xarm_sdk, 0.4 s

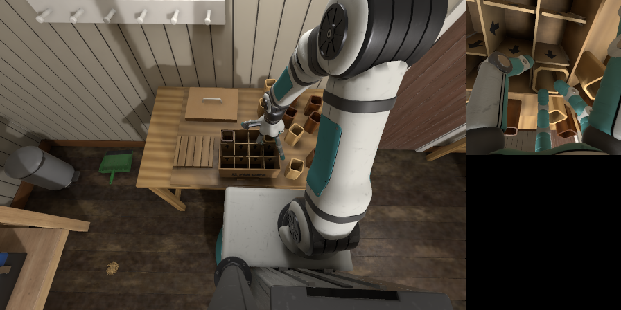R 452 56 140, 6 -5 -100, 73 -68 8, 41, tips 0 -36 149, 112 -36 129, 15 20 147, -15 20 147, -113 -37 129. Base. Camera 4 190 902, 42 2 -91, 4 -100 0
arm.set_servo_cartesian([452.2, 56.3, 139.6, 175.6, -0.5, 47.0])
arm.set_gripper_position(219)
arm.move_thumb(0.0, -36.0, 149.3)
arm.move_index(112.3, -36.3, 129.3)
arm.move_middle(14.6, 19.8, 146.6)
arm.move_ring(-14.7, 19.6, 146.8)
arm.move_little(-113.1, -36.6, 129.0)
base.move(0.0, 0.0, 0.0)

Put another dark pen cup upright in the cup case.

arm.set_servo_cartesian([505.0, 21.4, 154.6, 177.1, -0.7, 35.4])
arm.set_gripper_position(176)
arm.move_thumb(0.0, -24.1, 146.7)
arm.move_index(112.4, -36.2, 129.2)
arm.move_middle(14.4, 19.7, 146.7)
arm.move_ring(-14.5, 19.5, 146.9)
arm.move_little(-113.1, -36.5, 129.2)
base.move(0.0, -0.2, 0.0)
